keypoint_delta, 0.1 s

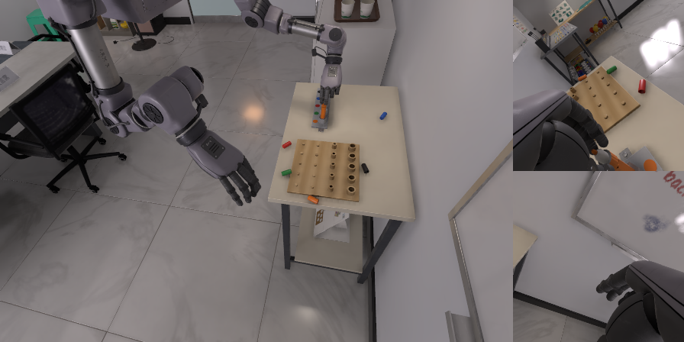R -104 492 384, 0 100 0, 87 0 -49, 96, tips 15 -12 123, 26 105 124, 5 106 125, -16 106 122, -40 102 103. L 211 715 954, 0 100 1, 26 -1 96, 20, tips 15 -30 125, 22 -64 125, 5 -64 126, -11 -40 63, -27 -37 57. Base. Camera 849, -8 77 63, 100 10 0

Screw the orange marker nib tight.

R500500500500500499500500499 L499500500478500502521499493t500501500i500499500m500499500r500500503l500500502 B500500500
